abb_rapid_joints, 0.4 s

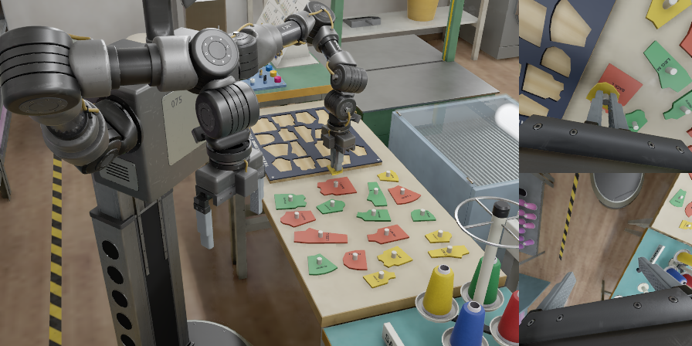R joints 148 37 -125 115 -76 41 167, 439 -295 435, 0 0 -100, 13 99 0, 110. L joints 93 91 -123 128 -66 -18 7, 255 504 66, 0 0 -100, 90 -44 0, 11. Torso joints 780. Base. Camera 910 -931 1033, -46 71 -54, 84 54 -1
T_ROB_R: MoveAbsJ [147.6,36.8,-124.8,115.1,-75.6,41.4,167.1], vmax, fine, tool0;
T_ROB_R: g_MoveTo 110.0;
T_ROB_L: MoveAbsJ [92.8,90.8,-122.8,128.1,-65.6,-18.2,7.2], vmax, fine, tool0;
T_ROB_L: g_MoveTo 11.2;
Set_torso [779.9];
Set_base [0.0,0.0,0.0];

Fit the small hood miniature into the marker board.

T_ROB_R: MoveAbsJ [147.5,36.8,-124.8,115.0,-75.6,41.4,166.9], vmax, fine, tool0;
T_ROB_L: MoveAbsJ [90.9,105.5,-120.8,122.6,-64.3,-15.8,-9.2], vmax, fine, tool0;
T_ROB_L: g_MoveTo 0.0;
